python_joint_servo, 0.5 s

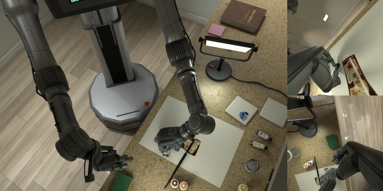R joints 60 1 57 26 -106 116, 795 -4 1094, 5 81 -58, -1 -59 -81, 21, tips 18 36 148, 28 75 149, 7 75 149, -12 48 79, -26 47 71. L joints 44 12 51 55 -91 -120, 739 165 906, 33 -18 -93, 49 87 1, 6, tips 21 -38 128, 21 -71 130, 8 -53 76, -12 -51 67, -26 -50 61. Torso joints 887. Camera 1012 84 1936, -48 4 -88, 23 97 -9
right.servo_j([1.051, 0.022, 0.998, 0.452, -1.844, 2.022])
right.gripper.move(0.021)
right.move_thumb(0.018, 0.036, 0.148)
right.move_index(0.028, 0.075, 0.149)
right.move_middle(0.007, 0.075, 0.149)
right.move_ring(-0.012, 0.048, 0.079)
right.move_little(-0.026, 0.047, 0.071)
left.servo_j([0.767, 0.210, 0.889, 0.964, -1.594, -2.098])
left.gripper.move(0.006)
left.move_thumb(0.021, -0.038, 0.128)
left.move_index(0.021, -0.071, 0.130)
left.move_middle(0.008, -0.053, 0.076)
left.move_ring(-0.012, -0.051, 0.067)
left.move_little(-0.026, -0.050, 0.061)
torso.move(0.887)

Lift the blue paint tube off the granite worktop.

right.servo_j([1.052, 0.022, 0.996, 0.451, -1.842, 2.021])
right.move_index(0.028, 0.075, 0.150)
right.move_middle(0.008, 0.076, 0.149)
right.move_little(-0.025, 0.047, 0.070)
left.servo_j([0.579, 0.161, 1.273, 0.823, -1.439, -1.626])
left.gripper.move(0.000)
left.move_thumb(0.021, -0.041, 0.127)
left.move_index(0.022, -0.066, 0.128)
left.move_middle(0.008, -0.053, 0.079)
left.move_ring(-0.012, -0.050, 0.070)
left.move_little(-0.026, -0.049, 0.063)
